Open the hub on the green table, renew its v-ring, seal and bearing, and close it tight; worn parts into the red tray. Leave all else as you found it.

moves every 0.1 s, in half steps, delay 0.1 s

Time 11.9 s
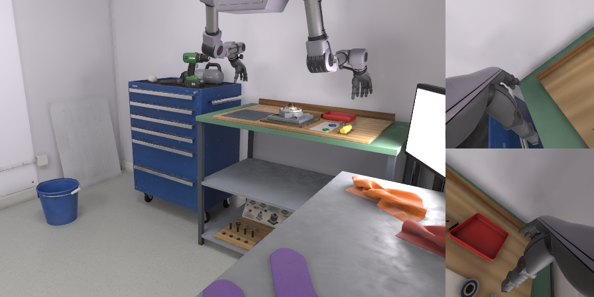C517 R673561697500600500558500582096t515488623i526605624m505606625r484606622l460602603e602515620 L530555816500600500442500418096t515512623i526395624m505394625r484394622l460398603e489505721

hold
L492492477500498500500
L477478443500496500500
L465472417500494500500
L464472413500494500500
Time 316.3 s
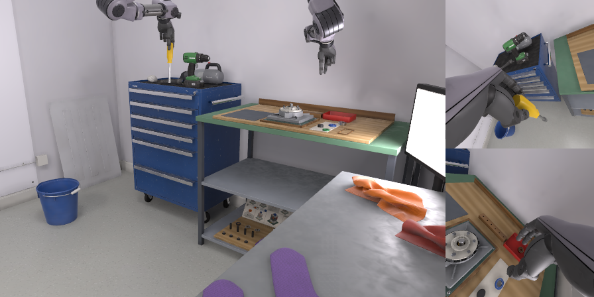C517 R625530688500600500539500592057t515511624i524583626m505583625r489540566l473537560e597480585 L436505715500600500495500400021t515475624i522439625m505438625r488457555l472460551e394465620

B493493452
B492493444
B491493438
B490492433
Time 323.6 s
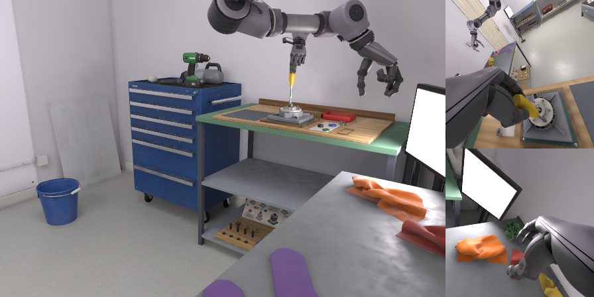C517 R612530501500600500600500497057t515511624i524583626m505583625r489540566l473537560e507480489 L593532718494600499520502598021t515475624i522439626m505439625r488457555l472460551e546464692

hold
L501502498499500497500
L503506497
L502508496
L502506496500492500500
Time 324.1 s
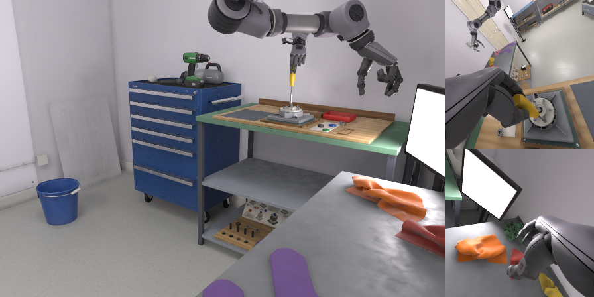C517 R612530501500600500600500497057t515511624i524583626m505583625r489540566l473537560e507480489 L593533717495600499520502598021t515475624i522439626m505439625r488457555l472460551e545465692

L496508498500450500500
L496508500500406500500
L493508501500382500500
L497506497498380499500
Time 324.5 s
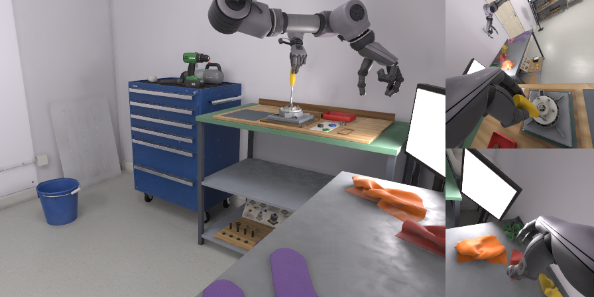C517 R612530501500600500600500497057t515511624i524583626m505583625r489540566l473537560e507479489 L594533717496600498485501599021t515475624i522439626m505439624r488457555l472460551e533467697

L497506497499382497500
L496508498499386497500
L496508498499392497500
L497506497501396498500
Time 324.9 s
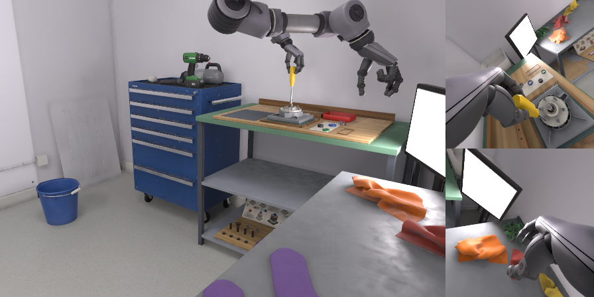C517 R612530501500600500600500497057t515511624i524583626m505583625r489540566l473537560e507479489 L594533717498600496416501554021t514475624i522439626m505438624r488457555l472460551e504467704

L496506494501400498500
L497506497501400498500
L498506499501398498500
L499506497501392498500
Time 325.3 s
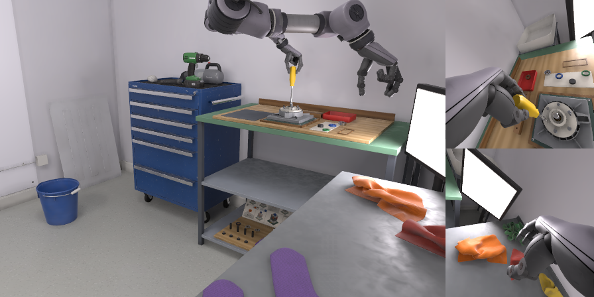C517 R612530501500600500600500497057t515511624i524583626m505583625r489540566l473537560e507480489 L594533717502600496402501483021t514475624i522439626m505438624r488457555l472460551e491473695

L499506497502380501500
L498506499502378501500
L498506499502378501500
L499506497501376503500
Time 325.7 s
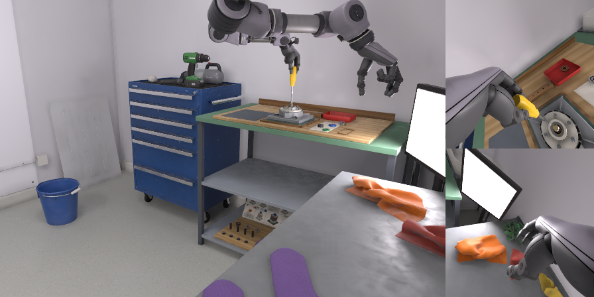C517 R612530501500600500600500497057t515511624i524583626m505583625r489540566l473537560e507480489 L594533717505600498446502416021t514475624i522439626m505439624r488457555l472460551e499486675

L500506496501378503500
L499506497501376503500
L499506497500384504500
L499504497500420504500
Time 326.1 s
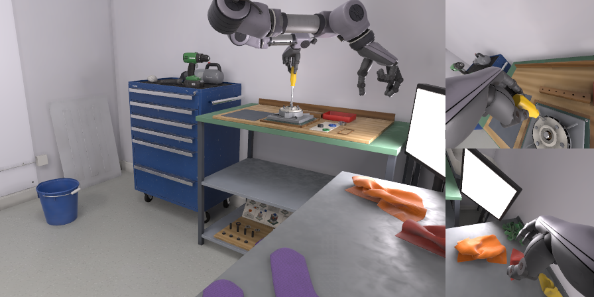C517 R612530501500600500600500497057t515511624i524583626m505583625r489540566l473537560e507480490 L594533718505600503531501405020t514474624i522439626m505440624r488457555l472460551e523488663

L497504497501466503500
L494504498501492503500
hold
L501504498t506463485i499518493
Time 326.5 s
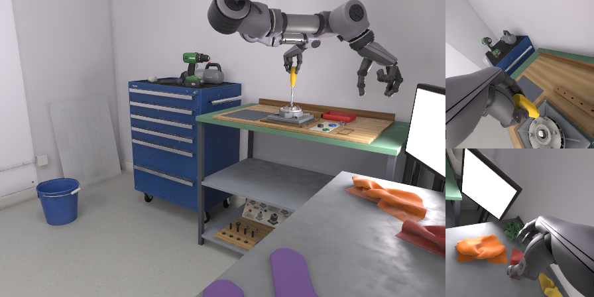C517 R612530501500600500600500497057t515511624i524583626m505583625r489540566l473537560e507480489 L594533718502600504563502422020t514474624i522438626m505439624r488457555l472460551e533485663

hold
hold
hold
L498500499
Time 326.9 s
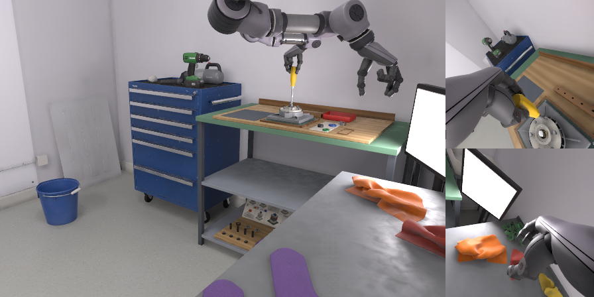C517 R612530501500600500600500497057t515511624i524583626m505583625r489540566l473537560e507480489 L594533717502600504563502422020t515474624i522438626m505440624r488457555l472460551e534485663

L498496499
L500492500
L502490501500508500500
L508494501500550500500
L510500502500594500500
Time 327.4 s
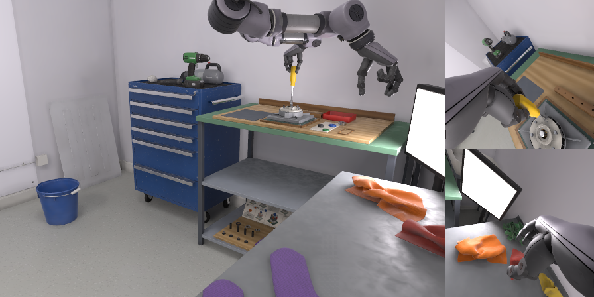C517 R612530501500600500600500497057t515511624i524583626m505583625r489540566l473537560e507480489 L594531717502600504561502421020t515474624i522438626m505440624r488457555l472460551e533485663

L511500500500616500500
L513498499501624498500
L516498498501624498500
L512498497501624498500m500520488
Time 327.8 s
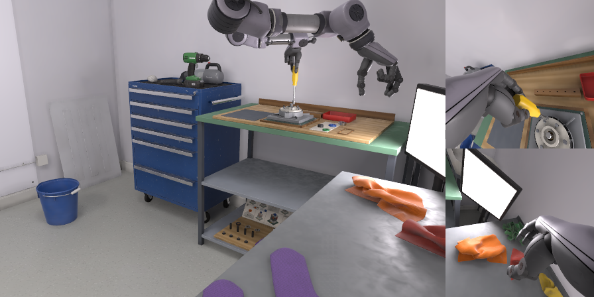C517 R612530501500600500600500497057t515511624i524583626m505583625r489540566l473537560e507480489 L597532717503600501490502401020t515474624i522438626m505440624r488457555l472460551e515489665

L513498495499622497500
L512498492499622497500
L512496492499616497500
L510496491496614498500
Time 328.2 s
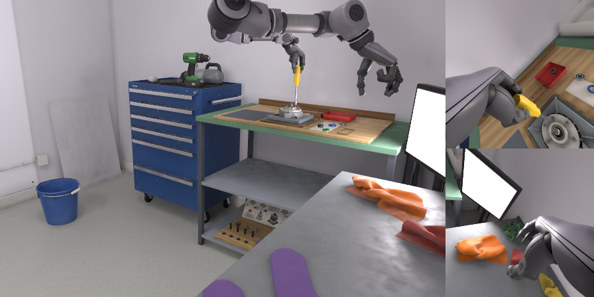C517 R612530501500600500600500497057t515511624i524583626m505583625r489540566l473537560e507480489 L599532716503600498416501446020t516474624i522438626m505440624r488457555l472460551e499483681

L508496492496610498500
L508496491498608499500
L508496491498610499500
L510496487496618498500
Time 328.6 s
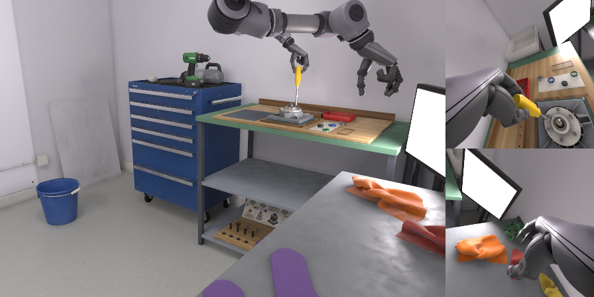C517 R612530501500600500600500497057t515511624i524583626m505583625r489540566l473537560e507480489 L601532714500600497403501524020t516474624i522438626m505440624r488457555l472460551e502473697

L508494486496620498500
L507496483497622501500
L503500488499622502500
L503500493499626502500t503463484
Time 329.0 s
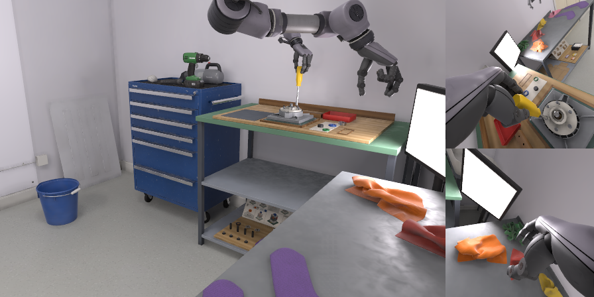C517 R612530501500600500600500497057t515511624i524583626m505583625r489540566l473537560e507480490 L602532712498600498454501589020t516474624i522438626m505440624r488457555l472460551e527471696

L502498494498596504500
L501496494498548504500
hold
L497498501501502503500
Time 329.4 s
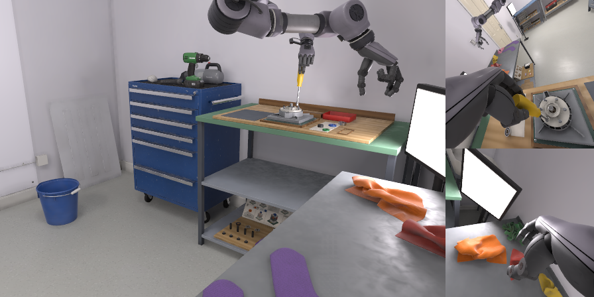C517 R612530501500600500600500497057t515511624i524583626m505583625r489540566l473537560e507480490 L603532710497600498519502598020t515474624i522438626m505440624r488457555l472460551e552463688

hold
hold
hold
L500502500498500495500
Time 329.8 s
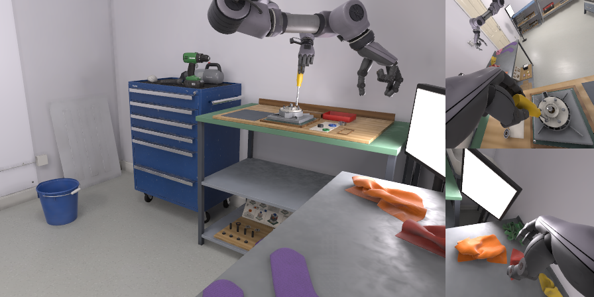C517 R612530501500600500600500497057t515511624i524583626m505583625r489540566l473537560e507480489 L602532710496600499520502598020t514474624i522438626m505440624r488457555l472460551e553463687

L499504502496500489500
L497506501496500489500
L497506501498492495500
L498508499501450498500
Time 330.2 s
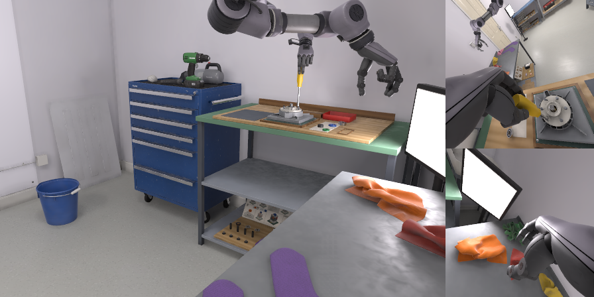C517 R612530501500600500600500497057t515511624i524583626m505583625r489540566l473537560e507480489 L602533711501600497520503598020t514474624i522438626m505440624r488457555l472460551e550464689

L496508498502404501500
L492508499500382500500
L495506496498378499500
L498506495498378499500
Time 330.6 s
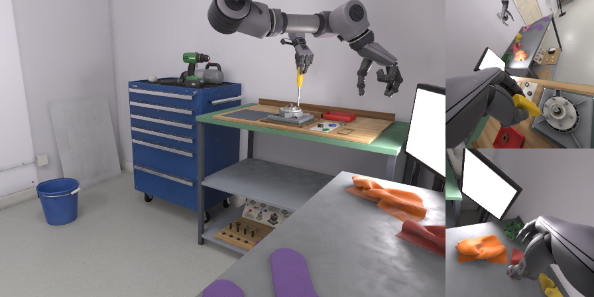C517 R612531501500600500600500497057t515511624i524583626m505583625r489540566l473537560e507479489 L603533711502600500465501594020t514474624i522439626m505440624r488457555l472460551e528471695

L498506495499380497500
L497506497500384496500
L497506497500388496500t506463485i499519493m500519489
L499506497501388498500
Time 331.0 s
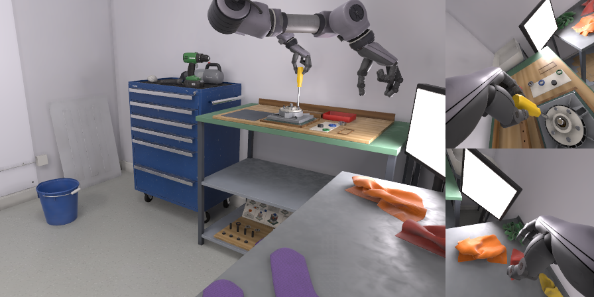C517 R612530501500600500600500497057t515511624i524583626m505583625r489540566l473537560e507480489 L602533711502600502406501534020t513474624i522439626m505440624r488457555l472460551e503475695

L502506496501384498500
L501506498501380498500
L501506498502378501500
L502506501504378502500
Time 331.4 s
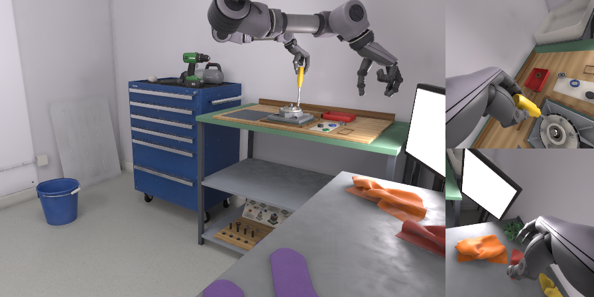C517 R612530501500600500600500497057t515511624i524583626m505583625r489540566l473537560e507480489 L603533711502600502412502452020t514474624i522438626m505440624r488457555l472460551e502486676

L503506499504374502500
L501506498502374501500
L499506497501378503500
L498506499501380503500
